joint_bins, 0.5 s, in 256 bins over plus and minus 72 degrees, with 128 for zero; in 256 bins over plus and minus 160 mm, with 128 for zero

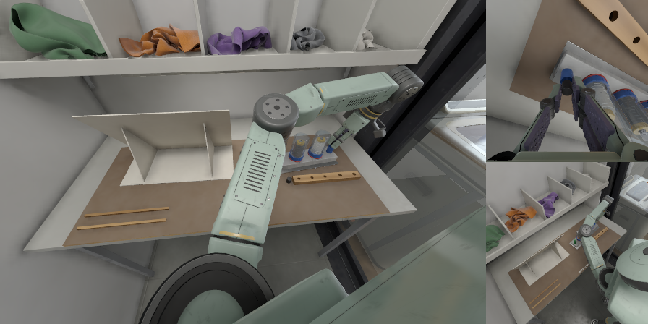R joints 34 107 94 66 89 101 67, 532 -565 899, 28 8 -96, -26 97 0, 16. Torso joints 578. Base. Head -24 47. Camera 229 -33 1307, 62 -28 -73, -41 -91 0

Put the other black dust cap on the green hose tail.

128 128 128 128 128 128 128 65 128 128 128 128 128 128
